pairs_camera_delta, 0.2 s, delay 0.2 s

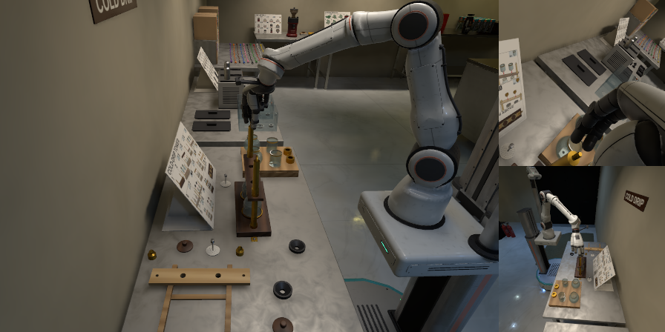R 8 -176 1240, -3 85 53, -30 -51 80, 36, tips 21 38 176, 34 95 178, 9 96 178, -14 57 93, -30 55 84. Base. Camera 840, 3 -85 -53

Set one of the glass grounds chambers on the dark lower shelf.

position x=+11 y=-40 z=+2 rotation rx=-0.1 ry=+2.5 rz=+1.1 grip=+31 thumb thumb_x=+0 thumb_y=-18 thumb_z=+0 index index_x=+0 index_y=+18 index_z=+0 middle middle_x=+0 middle_y=+18 middle_z=+0 ring ring_x=+0 ring_y=+0 ring_z=+0 little little_x=+0 little_y=+0 little_z=+0 | base forward=+0 left=+0 turn_left=+0.0
